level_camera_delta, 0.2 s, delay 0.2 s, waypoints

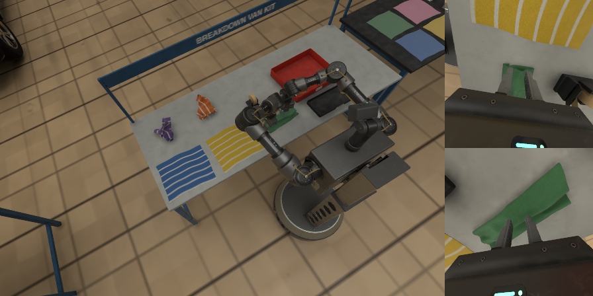R 292 1351 928, 0 100 -1, 99 0 16, 27. L 174 1326 826, -5 100 7, -49 -9 87, 25. Base. Camera 1407, -8 89 45, 100 9 0

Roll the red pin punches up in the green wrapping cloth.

R524497496500534500500 L521505504498499499500 B499500500
